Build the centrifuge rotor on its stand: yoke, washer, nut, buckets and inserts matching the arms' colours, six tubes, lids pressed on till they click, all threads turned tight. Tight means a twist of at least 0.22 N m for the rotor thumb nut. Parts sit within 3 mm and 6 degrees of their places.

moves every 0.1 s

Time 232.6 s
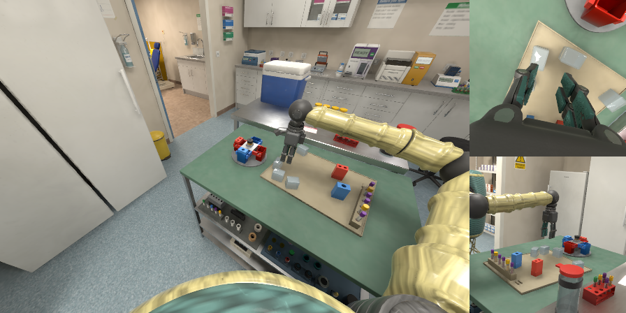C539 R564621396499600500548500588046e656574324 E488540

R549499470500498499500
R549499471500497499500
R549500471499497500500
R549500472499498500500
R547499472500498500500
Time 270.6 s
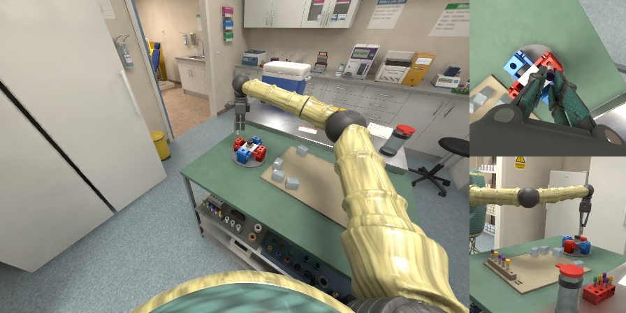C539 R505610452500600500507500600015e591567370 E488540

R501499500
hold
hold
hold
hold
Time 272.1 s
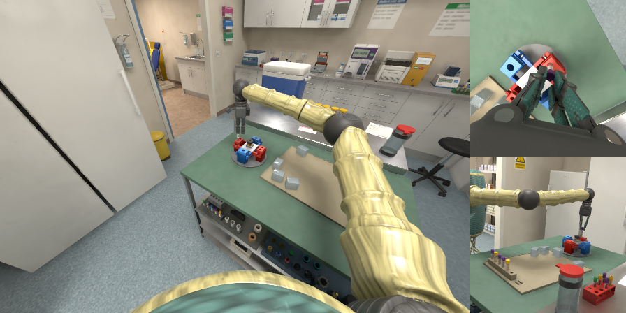C539 R505617452500600497507503600015e591569370 E488540

R499518499
R499520500
R499519500
R500515500e501510500
R500510500e501509500
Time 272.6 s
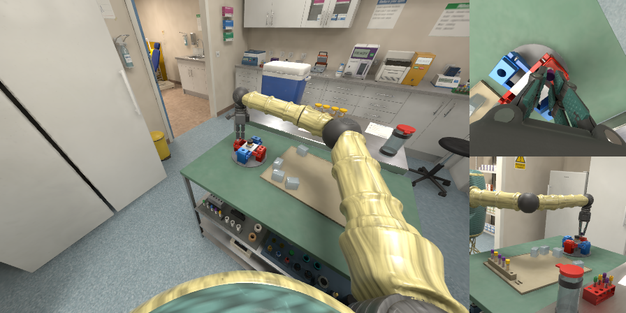C539 R505626452500600498507502600015e591573370 E488540

R499505500
R499503499
hold
hold
hold
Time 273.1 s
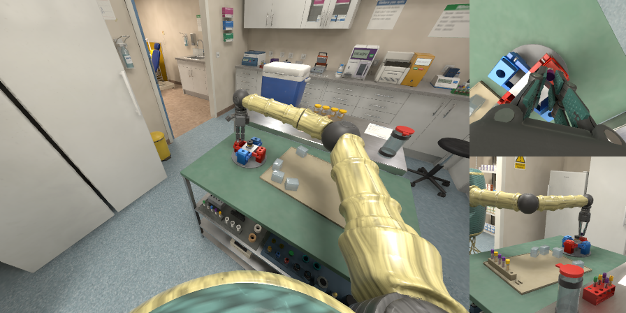C539 R505628452499600498507502600015e591577370 E488540

R500502500
R500501500499500499510
R500501500500500499509
hold
hold
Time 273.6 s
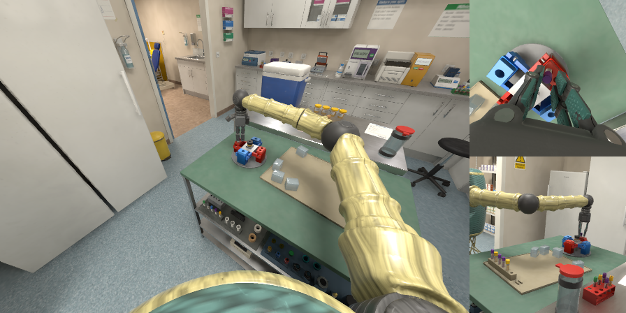C539 R505628452500600498507502600024e591577370 E488540

R499497499
R499493499
R499487500
R500484500
R500485499
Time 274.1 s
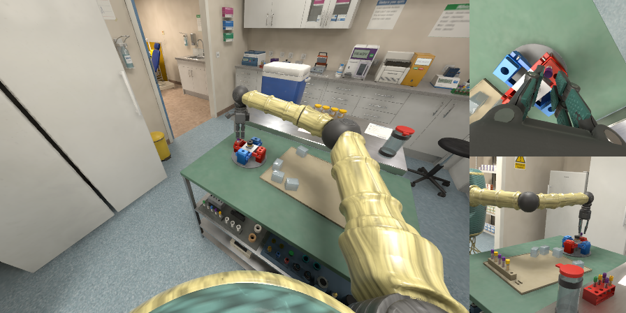C539 R505623452500600498507502600024e591574370 E488540

R503491497
R506497495499501500500
R511500492
R514500489500502500500
R519499485500503500500
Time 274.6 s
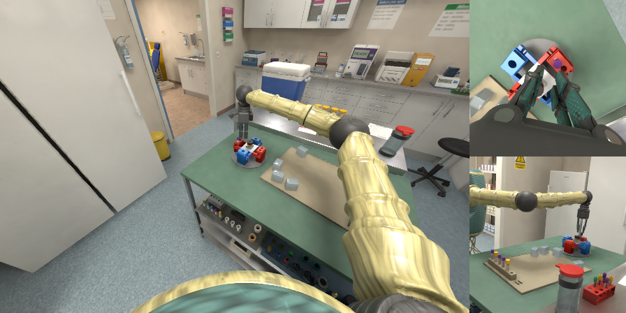C539 R511622448500600498509502600024e596573368 E488540

R523499482500503500500
R528499479500504500500
R532500476500505500500e536504483
R536499473500505500500e541504479
R540499470500505500500e544504475
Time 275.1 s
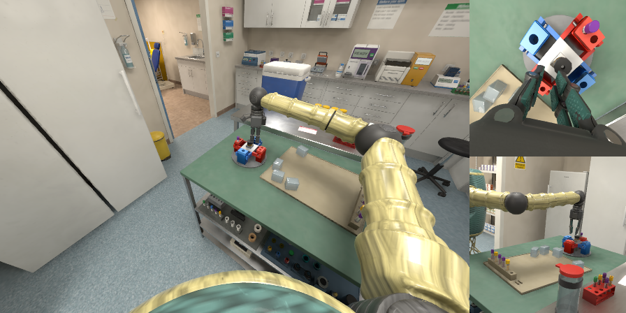C539 R528622436500600499517501598024e615575359 E488540

R543498468500506500500
R544502466499507500500
R544499467499506500500
R544499467499506500500
R545498467499506500500e539503463
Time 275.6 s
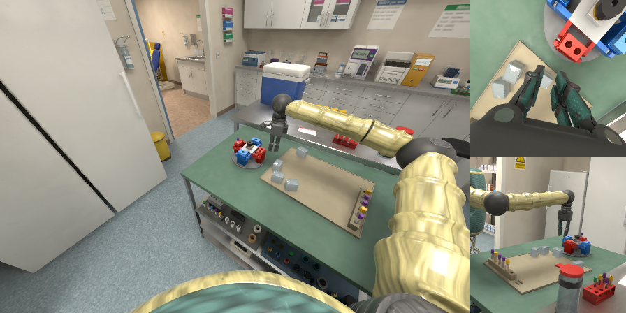C539 R552623418500600499529501596024e639575342 E488540

R545498467499506499500
R545499467499506499500
R544497467500507500500
R544499466500507500500
R544499466500506500500
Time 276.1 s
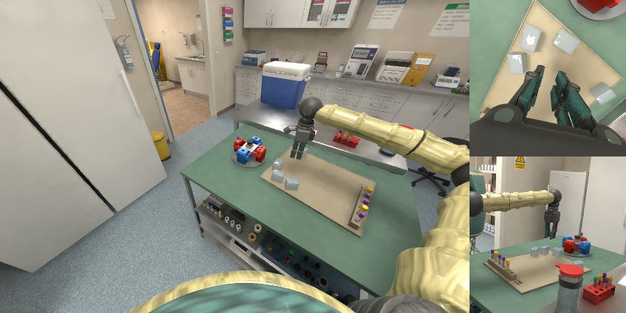C539 R576620401500600500540500592024e659574319 E488540

R544500467499506500500
R544499467499506500500
R544498467499506499500
R544499467500506499500
R544499467500506500500
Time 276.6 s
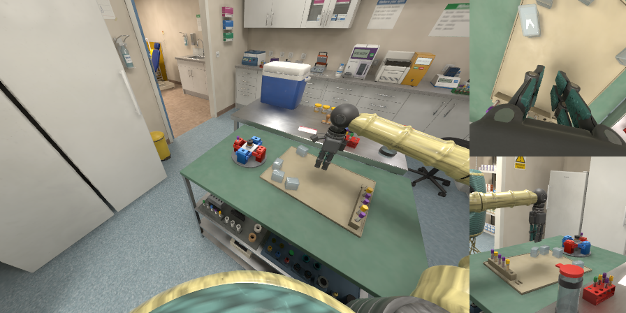C539 R600621383500600500550500587024e673576293 E488540

R545499467500506500500e517501447
R544499467499506500500e514501447
R543501467499507500500e512502448
R542504468500506499500
R539505470500505499500e507502453
